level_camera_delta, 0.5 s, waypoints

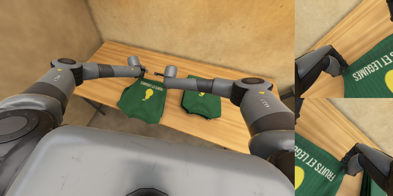R 147 653 481, -5 99 -16, 33 17 93, 2, tips 13 35 124, 24 53 126, 6 55 126, -13 46 120. L -47 653 554, -5 99 -15, -33 -16 -93, 0, tips 13 -39 123, 24 -49 125, 6 -53 125, -13 -47 121. Base. Head 9 62. Camera 732, 0 88 47, 100 0 0

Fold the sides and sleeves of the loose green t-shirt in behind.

R512527529500500501498t509541478i498472486m500485492r501496498 L510527528499500501500t509462478i498524487m500514492r500500500 B500500500
